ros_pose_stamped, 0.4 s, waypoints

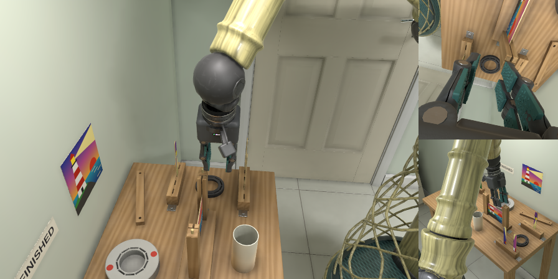R 720 -180 221, -12 -23 -97, 89 -46 0, 36. Base. Camera 952 330 691, -30 -74 -60, -93 38 0
pose: {position: {x: 0.7202, y: -0.1803, z: 0.2214}, orientation: {x: 0.848, y: 0.513, z: -0.111, w: 0.070}}
gripper: {position: 0.0360}
base: {forward: 0.0000, left: 0.0000, turn_left: 0.000}

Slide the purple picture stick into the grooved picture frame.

pose: {position: {x: 0.6050, y: -0.2807, z: 0.2203}, orientation: {x: 0.806, y: 0.488, z: -0.287, w: 0.174}}
